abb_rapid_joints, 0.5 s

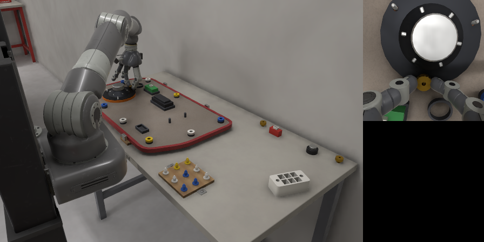R joints -51 65 14 43 -35 91 -70, 454 624 926, -9 -1 -100, -23 97 1, 18, tips 0 -21 175, 30 115 165, 0 20 178, -30 118 162. Torso joints 762. Base. Camera -54 -757 1516, 43 76 -48, 86 -51 -2
MoveAbsJ [-51.2,64.7,13.6,43.0,-35.3,91.0,-70.4], vmax, fine, tool0;
g_MoveTo 18.1;
Set_thumb [0.0,-21.3,175.4];
Set_index [30.3,115.4,164.9];
Set_middle [0.0,20.1,177.8];
Set_ring [-30.3,118.5,161.9];
Set_torso [761.6];
Set_base [0.0,0.0,0.0];

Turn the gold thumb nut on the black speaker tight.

MoveAbsJ [-52.4,64.7,11.0,42.6,-33.6,91.5,-56.4], vmax, fine, tool0;
g_MoveTo 1.8;
Set_thumb [0.0,2.7,164.4];
Set_index [30.3,109.1,169.1];
Set_middle [0.0,-17.9,157.8];
Set_ring [-30.3,103.4,172.0];
Set_base [-0.1,0.0,0.0];
